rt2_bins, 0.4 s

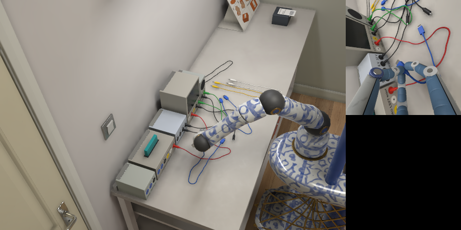R 533 162 928, 28 -63 -73, -30 67 -68, 7, tips 0 -6 142, 14 3 146, -14 3 146. Base. Camera 68 1230 2287, 35 -61 -71, -90 -43 -8

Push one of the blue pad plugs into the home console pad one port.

0 139 172 130 129 128 185 255 128 128 128 128 128 128 128 128 128 128 128 128
